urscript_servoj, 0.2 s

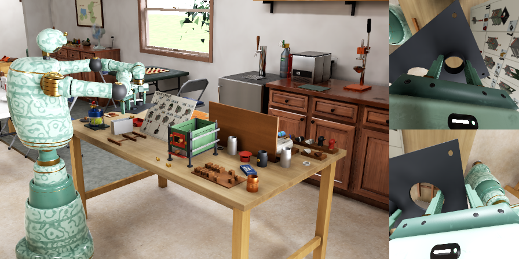R joints 86 20 -82 95 123 -119 -20, 462 -57 233, -1 -1 -100, -72 -70 1, 52. L joints 99 6 -100 52 -114 104 102, 586 64 244, -1 1 -100, 100 -2 -1, 49. Torso joints 379. Base. Camera -164 -2338 872, 41 86 -31, 90 -43 0
servoj([1.5063, 0.3476, -1.4276, 1.6497, 2.1383, -2.0771, -0.3506]) # right
rq_move(135) # right
servoj([1.7262, 0.1082, -1.7437, 0.9160, -1.9822, 1.8067, 1.7834]) # left
rq_move(140) # left
set_torso([0.379])
set_base([0.000, 0.000, 0.0000])

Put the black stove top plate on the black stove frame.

servoj([1.5336, 0.3710, -1.4122, 1.6615, 2.1787, -2.0976, -0.3911]) # right
rq_move(158) # right
servoj([1.7541, 0.0991, -1.7385, 0.9018, -1.9851, 1.8242, 1.8119]) # left
rq_move(164) # left
set_base([0.000, 0.000, -0.0002])
